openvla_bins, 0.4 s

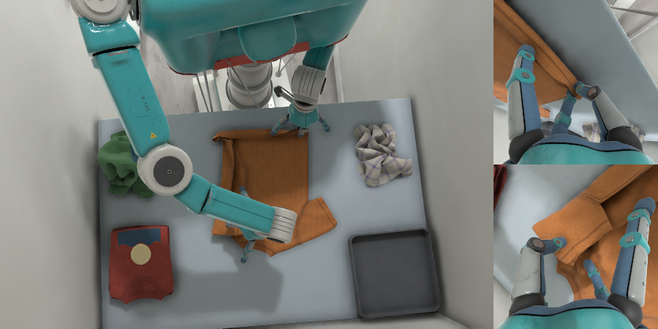R -15 160 1082, -41 12 90, 91 4 41, 40, tips 0 -27 123, 92 0 112, 0 27 123, -96 0 109. L 152 -96 1126, 3 46 89, -6 -89 46, 0, tips 0 5 125, 76 0 122, 0 -6 128, -75 0 122. Base. Camera 1932, 0 -13 -99

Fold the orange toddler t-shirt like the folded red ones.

116 129 131 128 128 128 81 128 128 128 128 128 128 128 128 128 128 128 128 128 128 128 128 128 128 1 128 128 128 128 128 128 128 128 128 128 128 128 128 128 128
